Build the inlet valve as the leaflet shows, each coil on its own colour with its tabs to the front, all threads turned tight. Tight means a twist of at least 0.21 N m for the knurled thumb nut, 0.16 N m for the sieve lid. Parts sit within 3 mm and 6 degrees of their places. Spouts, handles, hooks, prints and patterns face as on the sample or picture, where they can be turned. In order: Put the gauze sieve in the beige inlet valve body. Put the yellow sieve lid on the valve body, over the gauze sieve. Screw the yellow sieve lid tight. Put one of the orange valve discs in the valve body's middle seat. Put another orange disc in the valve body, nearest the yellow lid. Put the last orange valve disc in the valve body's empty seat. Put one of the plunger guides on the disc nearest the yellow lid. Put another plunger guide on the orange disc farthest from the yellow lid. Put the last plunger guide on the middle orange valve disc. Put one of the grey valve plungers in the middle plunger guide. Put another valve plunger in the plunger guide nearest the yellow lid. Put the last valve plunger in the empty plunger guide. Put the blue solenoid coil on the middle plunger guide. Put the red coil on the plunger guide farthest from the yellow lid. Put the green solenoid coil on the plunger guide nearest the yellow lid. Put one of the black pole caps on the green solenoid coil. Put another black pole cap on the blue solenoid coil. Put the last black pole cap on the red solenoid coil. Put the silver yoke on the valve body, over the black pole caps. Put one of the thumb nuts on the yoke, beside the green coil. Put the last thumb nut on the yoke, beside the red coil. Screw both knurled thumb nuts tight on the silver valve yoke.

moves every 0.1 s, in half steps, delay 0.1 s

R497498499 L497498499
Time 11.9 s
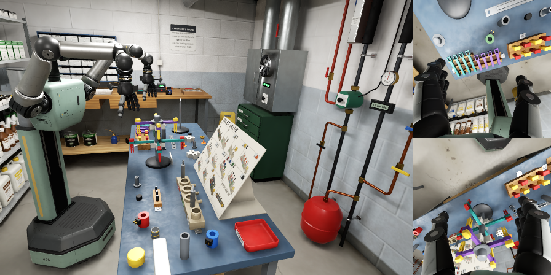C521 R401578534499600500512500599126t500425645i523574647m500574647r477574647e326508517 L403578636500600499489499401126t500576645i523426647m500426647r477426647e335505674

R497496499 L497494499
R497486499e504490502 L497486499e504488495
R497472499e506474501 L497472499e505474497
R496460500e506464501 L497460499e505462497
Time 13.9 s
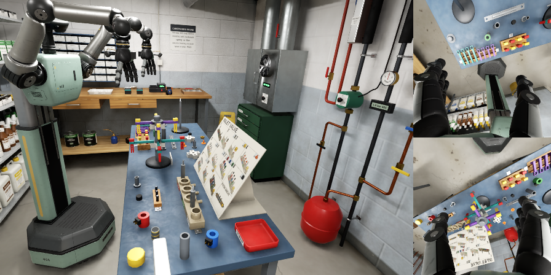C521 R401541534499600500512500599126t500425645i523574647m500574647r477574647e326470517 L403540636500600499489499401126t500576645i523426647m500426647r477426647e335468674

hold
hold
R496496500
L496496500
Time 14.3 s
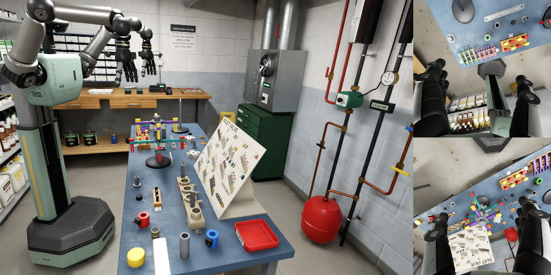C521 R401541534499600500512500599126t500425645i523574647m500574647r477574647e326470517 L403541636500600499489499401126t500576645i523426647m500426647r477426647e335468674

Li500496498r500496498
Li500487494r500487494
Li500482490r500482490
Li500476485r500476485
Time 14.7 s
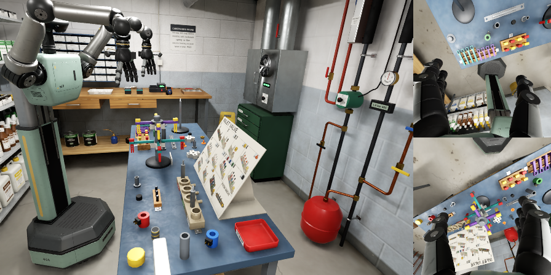C521 R401541534499600500512500599126t500425645i523574647m500574647r477574647e326470517 L403541636500600499489499401126t500576645i523419643m500426647r477419643e335468674

Li500484489r500484489
Li500489491r500489491
hold
hold
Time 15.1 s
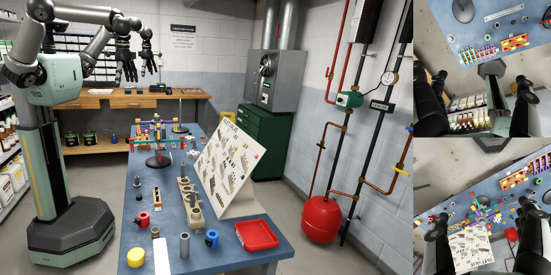C521 R401541534499600500512500599126t500425645i523574647m500574647r477574647e326470517 L403541636500600499489499401126t500576645i523400631m500426647r477400631e335468674

hold
Ri500504498r500504498 Li500499500r500499500
Ri500513494r500513494
Ri500518490r500518490
Ri500524485r500524485
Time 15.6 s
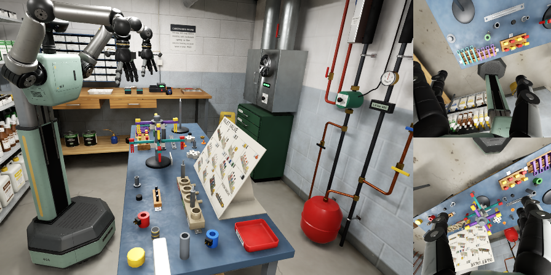C521 R401541534499600500512500599126t500425645i523581644m500574647r477581644e326470517 L403541636500600499489499401126t500576645i523397628m500426647r477397628e335468674

Ri500516489r500516489
Ri500512491r500512491
hold
hold
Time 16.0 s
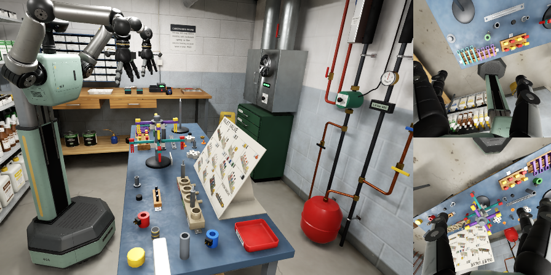C521 R401541534499600500512500599126t500424645i523601631m500574647r477601631e326470517 L403541636500600499489499401126t500576645i523397629m500426647r477397629e335468674

hold
B502497500
B506493500
B510487500
B514481499
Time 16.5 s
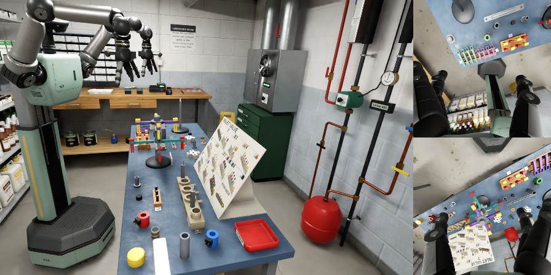C521 R402540533499600500512500599126t500424645i523603629m500574647r477603629e327470515 L404540635500600499489499401126t500576645i523397629m500426647r477397629e336468672

B518475499
B522470499
B526465499
B529461499
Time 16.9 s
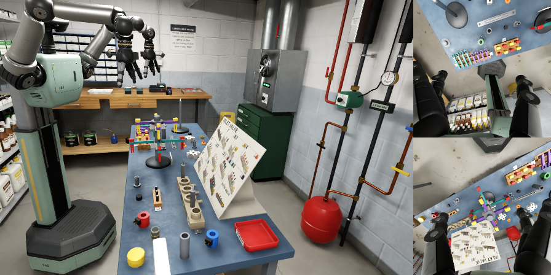C521 R408541521499600500512500599126t500424645i523603629m500574647r477603629e333470504 L411541623500600499488499401126t500576645i523397629m500426647r477397629e343468661

B533457499
B535454498
B537451498
B539447498
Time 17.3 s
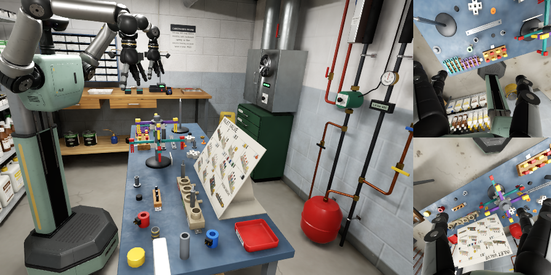C521 R420541501499600500513500599126t500424645i523603629m500574647r477603629e344470484 L422541603500600499488499401126t500576645i523397629m500426647r477397629e355468641

B541445499
B542444498
B543444498
B542444498
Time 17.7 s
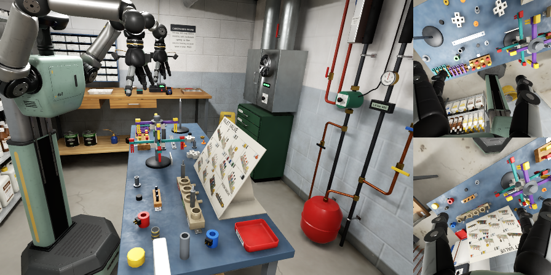C521 R434541474499600500513500599126t500424645i523603629m500574647r477603629e358470457 L437540575500600499488499401126t500576645i523397629m500426647r477397629e370468614

B542443499
B541445499
B541445498
B540447498
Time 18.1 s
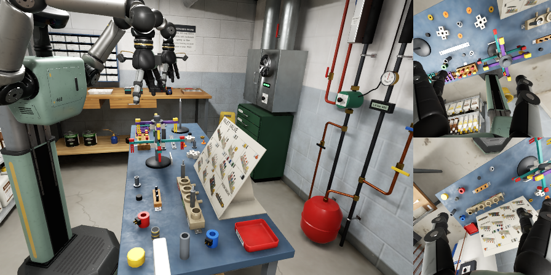C521 R451541442499600500514500599126t500424645i523603629m500574647r477603629e376470423 L454540544500600499487499401126t500576645i523397629m500426647r477397629e389468580

B538450498
B536453498
B533457499
B530460499
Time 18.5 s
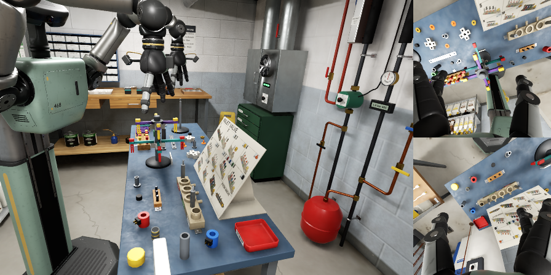C521 R464541417499600501514500599126t500424645i523603629m500574647r477603629e389470400 L468541519500600500486500401126t500576645i523397629m500426647r477397629e402468557

B526465499
B523469499
B519474499
B515480499
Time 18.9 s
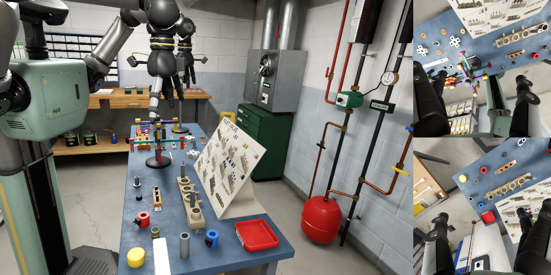C521 R472541402499600501514500599126t500424645i523603629m500574647r477603629e395470387 L476540504500600500486500401126t500576645i523397629m500426647r477397629e409468544

B511485500
B507491500
hold
hold
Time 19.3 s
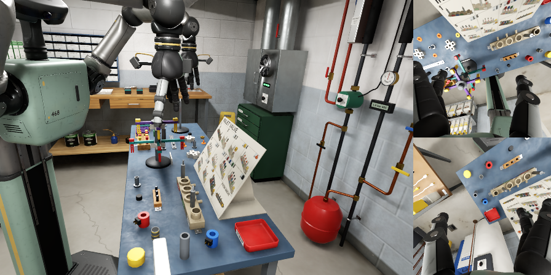C521 R476541394499600501515500599126t500424645i523603629m500574647r477603629e400470379 L481540496500600500486500401126t500576645i523397629m500426647r477397629e413468536

hold
hold
hold
hold
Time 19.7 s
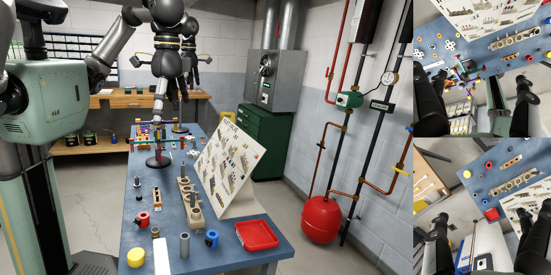C521 R475540395499600500515500599126t500424645i523603629m500574647r477603629e400470380 L480540497500600499486499401126t500576645i523397629m500426647r477397629e413468537

hold
hold
hold
R489522502t500502500m500499500 L501512521t500498500m500502500
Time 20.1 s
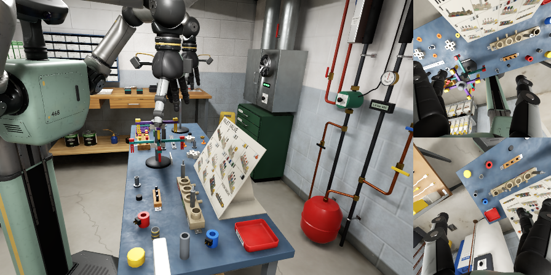C521 R476541395499600500515500599126t500424645i523603629m500574647r477603629e400470380 L481541496500600499486499401126t500576645i523397629m500426647r477397629e413468536

R485550502t500505500m500495500 L509530541500498500500t500495500m500505500
R481576500500502500500t500508500m500492500 L516546559500496500500t500492500m500508500
R478592502500504500500t500510500m500490500 L520556573500494500500t500490500m500510500
R473600503500504500500t500510500m500490500 L522560581500492500500t500490500m500511500
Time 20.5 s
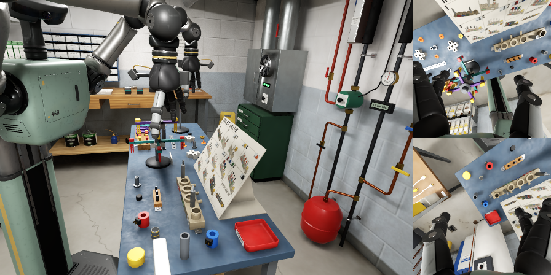C521 R473551395499600500515500599122t500429645i523603629m500569647r477603629e400474371 L483546504500600499487499401122t500571645i523397629m500431647r477397629e415471542

R472600504502506499500t500509500m500489500e511540450 L522560583500492500500t500491500m500511500
R469602503501506497500t500507499m500489499 L520562584500490500500t500493500m500511500
R472600504501506497500t500506499m500489499 L521558582502490499500t500494500m500511500
R478600502502506499500t500506500m500490500 L519558580502488499500t500494499m500511500
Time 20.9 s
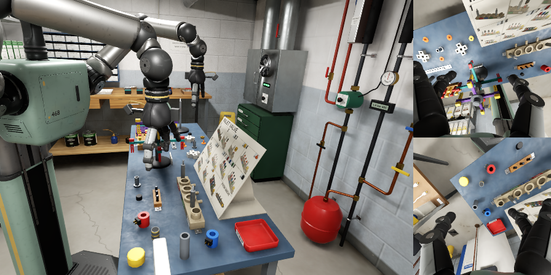C521 R468574396499600500519500598098t500440646i523603629m500555647r477603629e403483359 L488561523500600499494499400098t500560646i523397629m500445647r477397629e418479553

R484602501500506500500t500507500m500489500e536566470 L521558579502486499500t500493499m500511500
R487604501500506500500t500508500m500489500 L522562581500486500500t500492499m500511500
R490606499500506500500t500509500m500488500e536572482 L522562581499486498500t500492500m500512500
R494602499499504498500t500509500m500489500e534576486 L522560581501486497500t500491500m500512500
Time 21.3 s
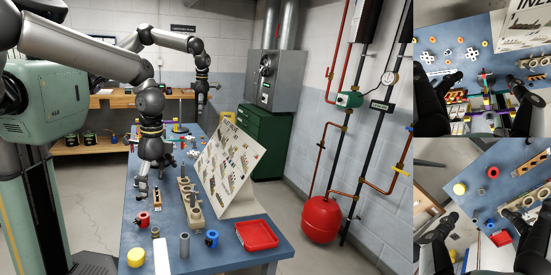C521 R464599396499600500525500597076t500448645i523603629m500541646r477603629e411500352 L494576543499600499505499400075t500552645i523397629m500459647r477397629e422491564

R494600499501504497500t500509500m500495500e531570493 L521562579502486499500t500491500m500512500
R497584499t500509500m500496500 L518570567502488499500t500491500m500511500
R496566498500502500500t500509500 L515582557502488499500t500491500m500505500e526566519
R496536498t500509500m500498500 L510590543500490500500t500490500m500504500e524576520
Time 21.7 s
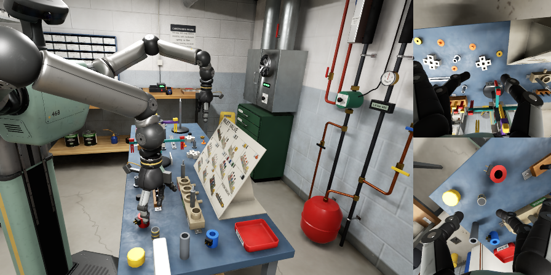C521 R463620396500600500527500596059t500457645i523603629m500534646r477603629e416512351 L499592560500600500515500401053t500543645i523397629m500473647r477397629e426504569

Rt500501500m500497500 L507596531500492500500t500489500e523574514
Rt500506499i500497503m500488498r500497503 L504600521501494497500t500488500e521572511
Rt500502500i500500499m500499500r500500499 L500596512501494497500t500498500m500505499e519570507
Ri500500499m500499500r500500499 L500582504t500494499i500502502m500512497r500502502e517562501
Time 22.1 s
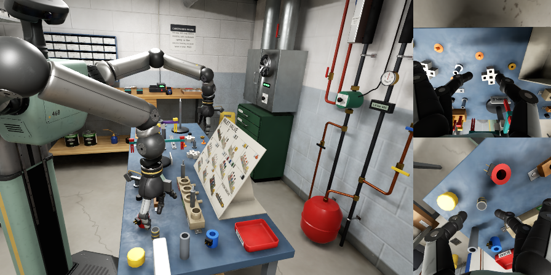C521 R463623396500600500528500596046t500463645i523602630m500527646r477602630e417513351 L501614567500600500521500402039t500531645i523397629m500475647r477397629e430520572

Rt500503500i500501499m500506501r500501499 L500564500500496500500t500497500i500501500m500500499r500501500e516548495
Ri500504496r500504496 L499532498t500497499m500499500
Ri500504496r500504496 Lt500497500i500498498m500494501r500498498
Rm500501500 L496496498
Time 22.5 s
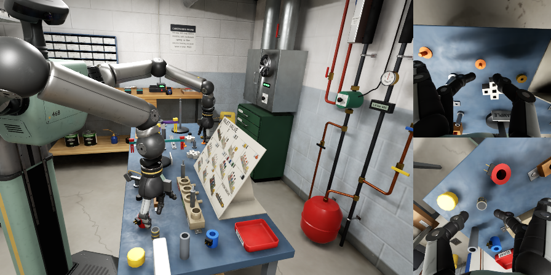C521 R463623396500600500528500596048t500466645i523600631m500531647r477600631e417513351 L501626568499600500524500403032t500528645i523401632m500478646r477401632e431526572

Li500496496r500496496
Ri500504496r500504496 Li500496496r500496496
Ri500504496r500504496
L498496497
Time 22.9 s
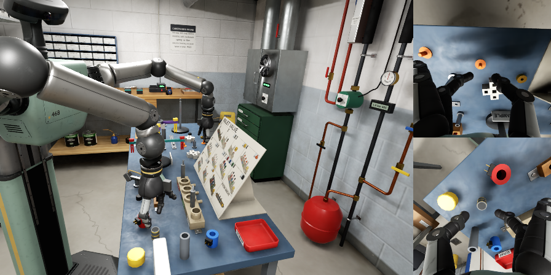C521 R463623396500600500528500596048t500466645i523600632m500532647r477600632e417513351 L501625567500600500524500403033t500527645i523400632m500476646r477400632e431526572

R496498498 L495494496
hold
hold
hold
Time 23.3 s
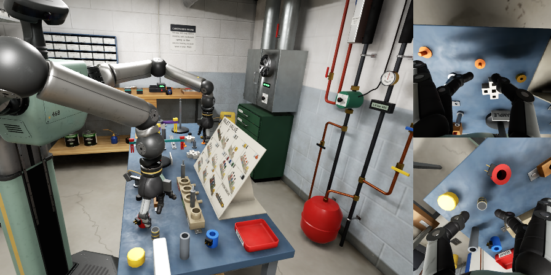C521 R463623396500600500528500596048t500466645i523600632m500532647r477600632e416513351 L501625567500600500524500403033t500527645i523400631m500476646r477400631e431525573

hold
R499516498t500504500i500503497m500496500r500503497
R501534497t500507500m500493500
R501544497t500510500m500490500
R501542497t500512500i500503497m500489500r500503497
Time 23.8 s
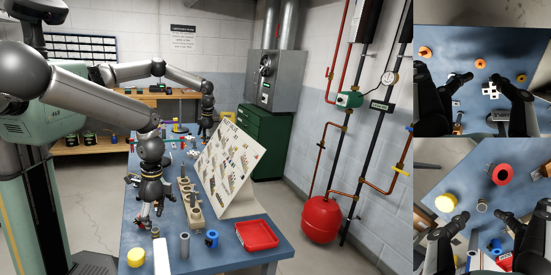C521 R464628396500600500528500596040t500470645i523599632m500527647r477599632e418517351 L501625567500600500524500403033t500527645i523400631m500476646r477400631e431525573

R499532498t500503499m500496499e509534499
R499520498t500509497i500501499m500488496r500501499e506534494
Rt500502500i500504497m500498500r500504497
R496502498t500501500m500499500
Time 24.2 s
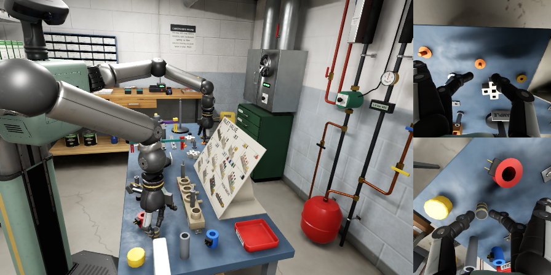C521 R464634396500600500528500596024t500477644i523599633m500519645r477599633e419522351 L501625567500600500524500403033t500527645i523400631m500476646r477400631e431525573

Rt500506499i500502498m500491498r500502498
R497496499t500512496i500497503m500481493r500497503
R497476499t500514495i500494505m500479491r500494505
R500454500502502499500t500516494i500494505m500479491r500494505
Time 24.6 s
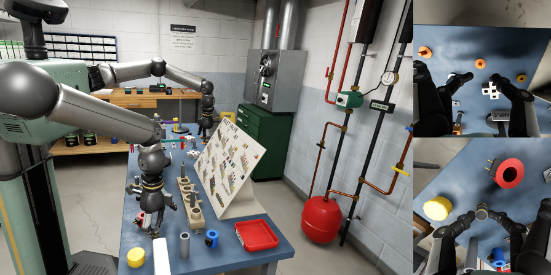C521 R464633396500600500528500596019t500479644i523600632m500516645r477600632e419521350 L501625567500600500524500403033t500527645i523400631m500476646r477400631e431525573

R511432507502504496500i500494505r500494505
R525418517502508496500t500515495i500494505r500494505
R548422531504512495500t500514495i500493505m500480492r500493505e510466531
R570436543505516492500e523476547
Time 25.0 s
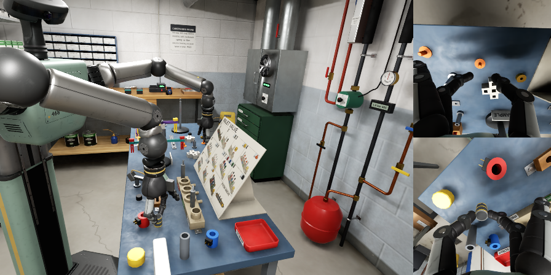C521 R467621398502600501531498595018t500480644i523593637m500516645r477593637e417516350 L501625567500600500524500403033t500527645i523400631m500476646r477400631e431525573

R578446548506520491500t500513495i500497502m500481492r500497502e528484556
R577452551505520490500t500512496m500482493
R572480547505516490500i500499501r500499501
R559514538505514492500m500483493
